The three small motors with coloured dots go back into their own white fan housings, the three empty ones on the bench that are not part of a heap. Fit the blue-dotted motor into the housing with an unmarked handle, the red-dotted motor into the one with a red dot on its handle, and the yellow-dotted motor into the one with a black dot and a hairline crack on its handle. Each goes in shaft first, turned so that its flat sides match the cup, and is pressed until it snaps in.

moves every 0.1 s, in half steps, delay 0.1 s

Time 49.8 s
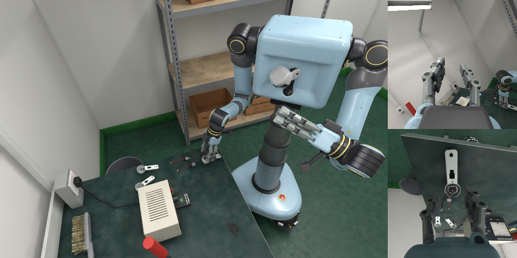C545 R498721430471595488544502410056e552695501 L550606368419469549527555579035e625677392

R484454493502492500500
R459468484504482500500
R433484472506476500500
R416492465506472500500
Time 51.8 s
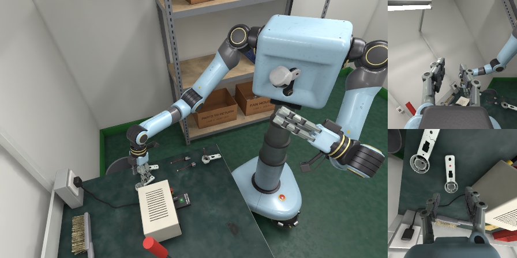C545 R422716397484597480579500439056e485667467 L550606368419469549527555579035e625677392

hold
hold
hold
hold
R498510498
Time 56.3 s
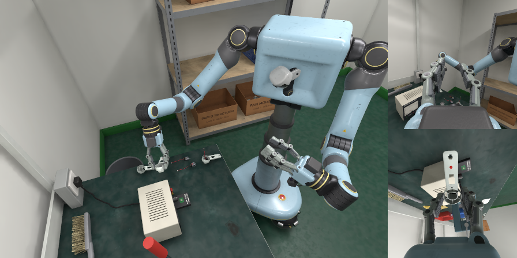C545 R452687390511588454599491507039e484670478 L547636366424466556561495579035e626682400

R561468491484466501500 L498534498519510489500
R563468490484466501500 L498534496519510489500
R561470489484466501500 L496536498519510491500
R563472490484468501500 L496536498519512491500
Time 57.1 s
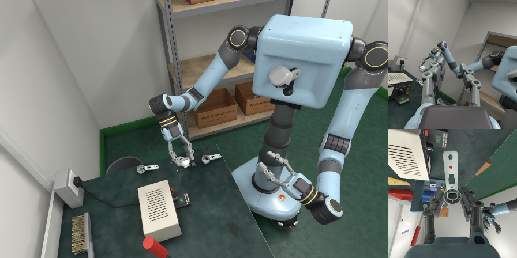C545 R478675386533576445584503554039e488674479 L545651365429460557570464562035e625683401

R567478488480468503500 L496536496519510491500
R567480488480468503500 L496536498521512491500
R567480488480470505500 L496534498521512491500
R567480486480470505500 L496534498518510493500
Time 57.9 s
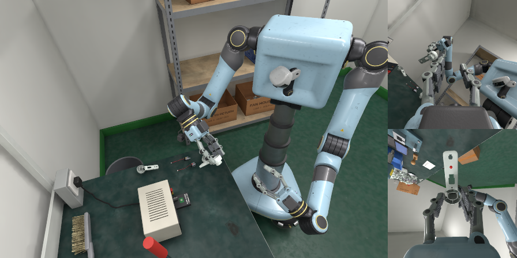C545 R508666380554562443551530581039e502681469 L544667363433451556572440535035e622680398

R567486486478472505500 L496532498518510493500
R563494482482476505500 L492526502516510493500
R557502477486484503500 L488516505512506495500
R543508480492492502500 L488504507506504496500
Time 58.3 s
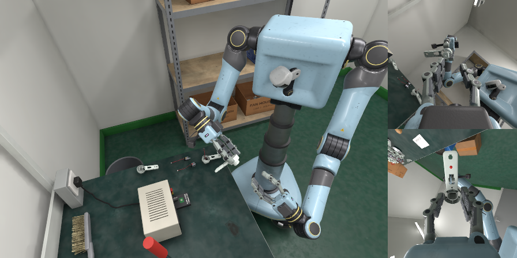C545 R523664376563556446532544583039e514683462 L543674363435446554571433519035e619677395

R527510485496496500500 L490496507502502498500
R512506493 L494496506
R502502498500500500500
R500498502
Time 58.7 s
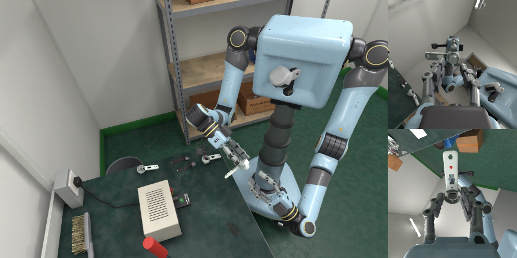C545 R530666373565554447528548583039e522685459 L540675364435446553571431516035e618677396

hold
L500498502
L494494506
L489488511
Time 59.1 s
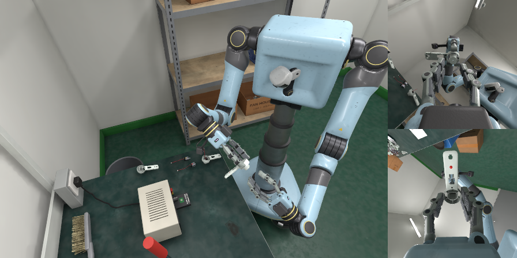C545 R530666373565554447529548583039e522685459 L540675364435446553571431516035e618677397

L483482517500498498500
L479478521
L477478521
R500500500 L479482519500498500500
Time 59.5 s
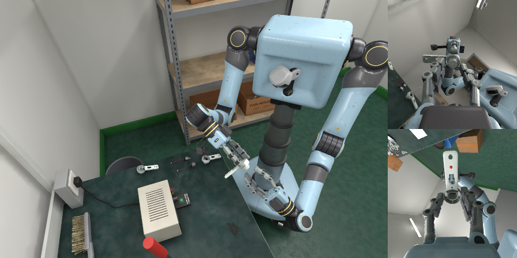C545 R530666373565554447529548583039e522684459 L536671368434446553570430516035e616680402

L487488511
L494494506
L498496504
hold
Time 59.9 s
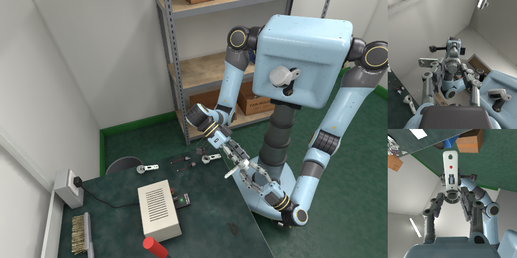C545 R530666373565554447529548583039e522685459 L533669370434446552570430517035e615680404

hold
L500498500498500500475
hold
L500500500500500500500
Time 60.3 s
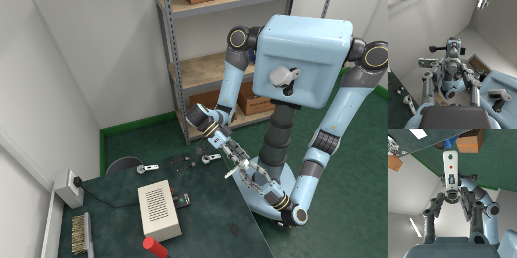C545 R530666373565554447529548583039e522685459 L533668370434447552570430517034e615680404

hold
hold
hold
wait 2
R502498500500500500517
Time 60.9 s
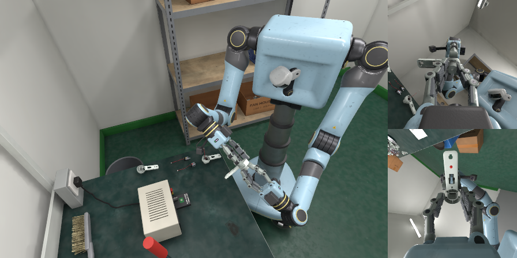C545 R530666373565554446529548583039e522685459 L533668370434447553570430517019e615680404

hold
hold
hold
hold
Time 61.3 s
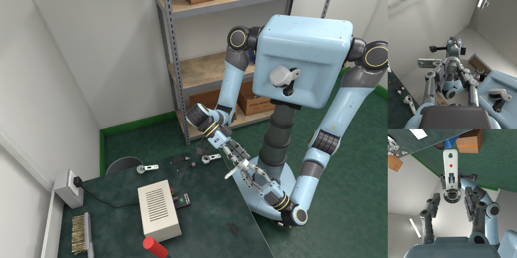C545 R530666373565554446529548583057e522684459 L533669370434447552570430517019e615680404

hold
R496496504
R491492510
R481486517
R470480526500500502500
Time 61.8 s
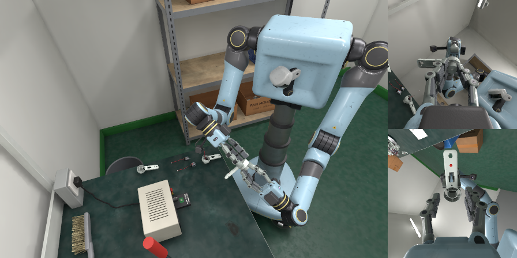C545 R528664375565554446529548583057e519684460 L533669370434447552570430517019e615680404

R462486534502500506500
R458506538503500512500
R456530542505498520500
R453548543507498526500
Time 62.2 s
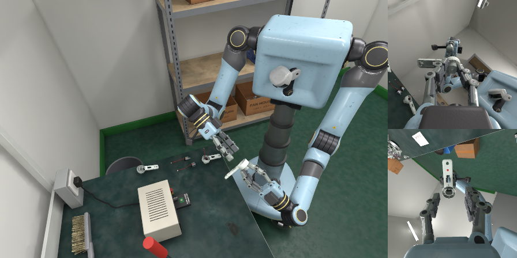C545 R518665383559561448524549584056e508683468 L533669370434447552570430517019e615680404

R453556545508498531500 L500494498498498500500
R453560545508496531500 L500488494496494502500
R453560545510494531500 L499480486494488506500
R451558545512492529500 L497468478490480507500
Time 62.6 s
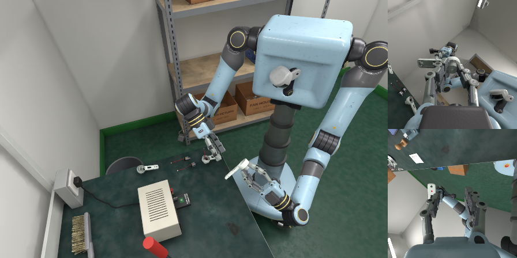C545 R509677391547574452512548587056e505684476 L533667369432447551570431521019e616680404

R453558545514492529477 L496458472485474509500
R453558545514492529500 L496456470483472509500
R453556545517490527500 L496456468485472509500
R453556545517490527500 L496456468485472509500
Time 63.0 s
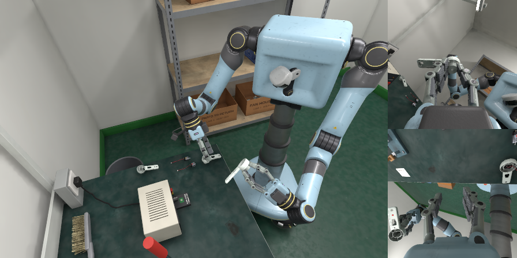C545 R497691403530589465495538592036e502684485 L532657362426448543567441544019e617681405

R455556546519488525500 L496456468483470511500
R455556546519488525500 L496454468483470511500
R455554546519488523500 L496454466485472509500
R455554546521486521500 L496456468485472509500
